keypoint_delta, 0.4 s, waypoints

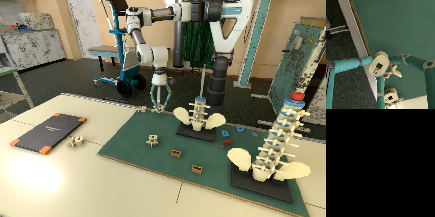R -20 465 785, 0 100 0, -91 0 -41, 35, tips 0 -24 199, 21 13 199, -21 12 199. Base. Camera 1253, 0 52 86, 100 1 0

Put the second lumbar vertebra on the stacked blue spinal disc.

R540385457478500503519499495t500511497i488491496m513492496 B500500500
